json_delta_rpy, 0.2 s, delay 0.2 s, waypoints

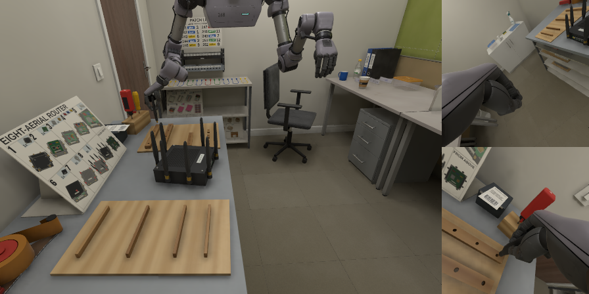R 185 -451 989, 0 0 -100, -10 -99 0, 4, tips 15 38 124, 21 57 125, 5 57 125, -12 41 58, -27 38 54. L 468 281 1167, 1 0 -100, -97 25 -1, 0, tips 14 -38 124, 21 -48 125, 5 -49 125, -11 -51 122, -29 -52 109. Base. Camera 1394 -258 1366, -88 11 -47, 14 99 -3

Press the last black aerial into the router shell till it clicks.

{"right": {"position": {"x": 22.2, "y": 18.6, "z": 3.1}, "rotation": {"roll": 0.0, "pitch": 0.1, "yaw": 11.3}, "grip": 0.00, "thumb": {"thumb_x": 4.9, "thumb_y": 33.0, "thumb_z": -17.2}, "index": {"index_x": -2.0, "index_y": -19.9, "index_z": -9.0}, "middle": {"middle_x": 0.0, "middle_y": -16.9, "middle_z": -9.0}, "ring": {"ring_x": 0.0, "ring_y": 0.8, "ring_z": -1.6}, "little": {"little_x": 0.0, "little_y": 0.8, "little_z": -1.5}}, "left": {"position": {"x": 0.2, "y": -0.3, "z": 0.1}, "rotation": {"roll": 0.0, "pitch": -0.3, "yaw": -0.2}, "thumb": {"thumb_x": 0.8, "thumb_y": -3.1, "thumb_z": -1.0}, "index": {"index_x": 0.0, "index_y": -2.9, "index_z": 0.0}, "middle": {"middle_x": 0.0, "middle_y": 0.6, "middle_z": -0.6}, "ring": {"ring_x": -0.5, "ring_y": -0.7, "ring_z": 0.0}, "little": {"little_x": 0.0, "little_y": 0.2, "little_z": 0.0}}, "base": {"forward": 0.5, "left": 0.0, "turn_left": 0.0}}
